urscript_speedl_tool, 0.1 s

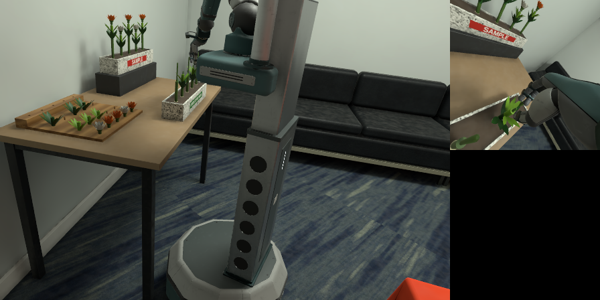R -135 298 1707, -1 100 3, -32 -4 95, 23, tips 15 28 124, 24 66 125, 7 65 126. Base. Camera 1281, 5 43 90, 99 -11 0

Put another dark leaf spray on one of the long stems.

speedl(in_tool([-0.016, 0.029, -0.013, 0.03, -0.07, -0.17]), a=5)
rq_move(197)
set_thumb([0.000, 0.000, 0.000])
set_index([0.000, 0.000, 0.000])
set_middle([0.000, 0.000, 0.000])
set_base([0.000, 0.000, 0.00])
